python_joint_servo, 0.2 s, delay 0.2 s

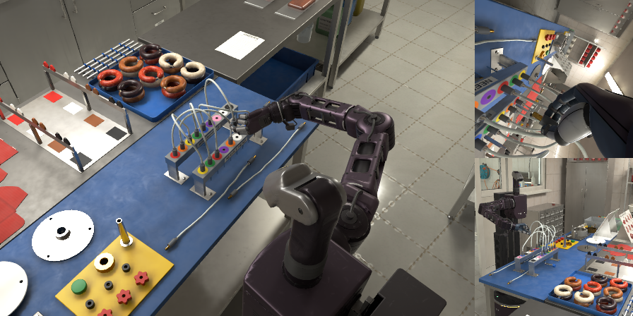R joints 98 75 -115 77 -1 50 4, 558 -343 227, 91 25 -34, -26 96 0, 10, tips 14 27 104, 21 50 105, 6 50 105, -9 36 47, -18 35 43. Torso joints 741. Base. Camera -114 313 1077, 49 -48 -73, -70 -71 0
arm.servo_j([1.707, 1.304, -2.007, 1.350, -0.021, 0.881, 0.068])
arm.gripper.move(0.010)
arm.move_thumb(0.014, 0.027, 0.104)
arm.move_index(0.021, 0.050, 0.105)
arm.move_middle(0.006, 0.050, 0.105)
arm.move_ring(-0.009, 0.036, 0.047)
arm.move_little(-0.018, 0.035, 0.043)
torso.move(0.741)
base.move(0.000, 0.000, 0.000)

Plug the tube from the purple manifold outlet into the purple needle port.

arm.servo_j([1.445, 1.227, -1.925, 1.236, 0.204, 0.958, -0.278])
arm.gripper.move(0.000)
arm.move_thumb(0.017, 0.051, 0.094)
arm.move_index(0.018, 0.038, 0.101)
arm.move_middle(0.005, 0.038, 0.099)
arm.move_ring(-0.009, 0.035, 0.047)
arm.move_little(-0.018, 0.034, 0.043)
